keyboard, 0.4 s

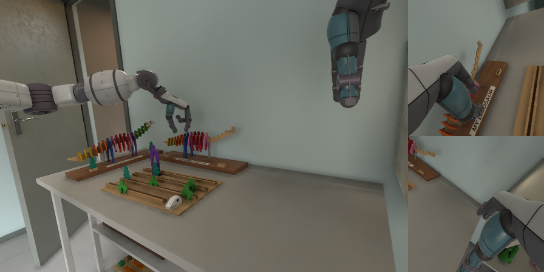R 234 12 358, 0 100 0, 51 0 86, 119, tips 21 -14 152, 30 130 154, 6 130 155. L -115 138 959, 1 100 3, -98 2 -21, 14, tips 21 -33 153, 23 -83 155, 8 -54 93. Base. Camera 338, -1 18 98, 100 6 0

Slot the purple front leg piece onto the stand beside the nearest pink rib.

L> a43 f4 s22 e16 x1 middle 0 -1 0
